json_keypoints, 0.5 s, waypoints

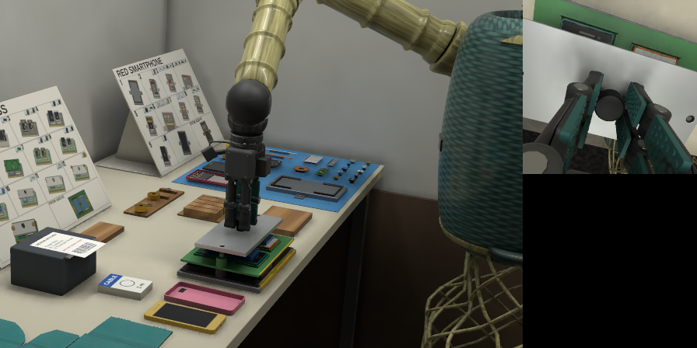R 588 268 903, 0 0 -100, -22 -98 0, 26. Base. Camera 373 1862 1494, 11 -95 -30, -99 -13 7
{"arm": {"points": [587.8, 268.1, 1022.6, 593.1, 290.4, 902.6, 583.1, 245.7, 902.6]}, "base": [0.0, 0.0, 0.000]}

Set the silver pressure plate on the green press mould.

{"arm": {"points": [586.5, 268.0, 1010.5, 589.2, 278.0, 890.5, 584.8, 258.1, 890.5]}, "base": [0.2, 0.0, 0.000]}
